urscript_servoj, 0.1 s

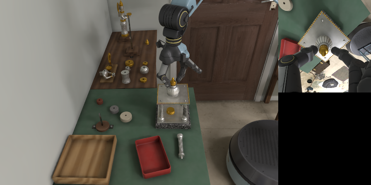R joints 8 50 64 93 133 -69 16, 658 375 220, 0 0 -100, -64 -77 0, 35, tips 0 -30 176, 30 124 157, 0 28 178, -30 122 159. Torso joints 511. Camera 512 1175 808, 28 -73 -62, -95 -30 -8
servoj([0.1378, 0.8656, 1.1127, 1.6197, 2.3173, -1.1963, 0.2869])
rq_move(197)
set_thumb([0.000, -0.030, 0.176])
set_index([0.030, 0.124, 0.157])
set_middle([0.000, 0.028, 0.178])
set_ring([-0.030, 0.122, 0.159])
set_torso([0.511])

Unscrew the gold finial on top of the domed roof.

servoj([0.0971, 0.8129, 1.0276, 1.6202, 2.3842, -1.1537, 0.6639])
rq_move(196)
set_thumb([0.000, -0.030, 0.175])
set_ring([-0.030, 0.125, 0.156])
